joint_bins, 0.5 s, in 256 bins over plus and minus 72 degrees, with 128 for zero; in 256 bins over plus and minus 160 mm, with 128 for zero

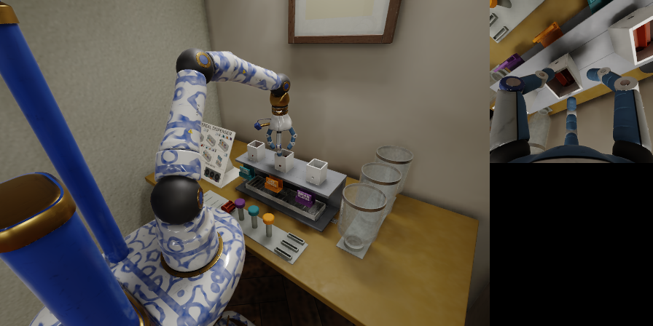R joints -35 43 -46 86 34 64 -43, 582 43 250, 2 0 -100, 91 42 1, 58, tips 0 -38 146, 31 18 146, -33 19 147. Torso joints 581. Base. Camera -167 -394 716, 65 55 -52, 60 -79 -8

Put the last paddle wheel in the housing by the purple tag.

108 117 122 143 124 125 138 121 128 126 128 130 130 128 126 129 128 127 128 128 128
